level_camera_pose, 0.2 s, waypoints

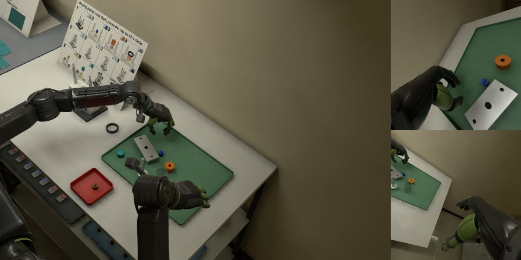R 61 914 557, 0 100 0, 76 0 65, 96, tips 15 -12 123, 21 106 124, 4 106 125, -13 107 122, -28 104 102. L -5 1162 1041, 0 100 0, -98 0 -21, 29, tips 15 -25 124, 24 -68 125, 6 -69 125, -10 -41 66, -21 -40 60. Base. Camera 2017, 8 74 67, 99 -11 0
R515729389500600500576500565096t500500500i500500500m500500500r500500500l500500500 L499790510500600500402500479029t500500500i500500500m500500500r500500500l500500500 B500500500

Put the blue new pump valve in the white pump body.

L499790508500600500400500493029m500499500
